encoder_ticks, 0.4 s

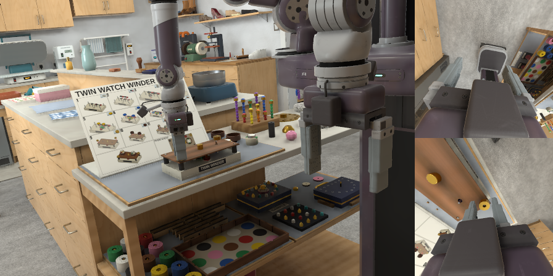R joints 41 61 -8 124 5 3 158, 317 -408 87, 0 1 -100, 42 91 1, 36. L joints -2 21 33 103 0 24 2, 405 175 195, 0 0 -100, 0 -100 0, 94. Torso joints 794. Base. Camera 842 469 401, -56 -79 -26, -79 60 -10
2510,2747,1956,3454,2110,2084,3851,36,2023,2283,2418,3222,2048,2318,2073,94,794,0,0,2048

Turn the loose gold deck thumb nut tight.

2509,2738,1975,3446,2068,2080,3380,36,2023,2283,2418,3222,2048,2318,2073,94,794,0,0,2048
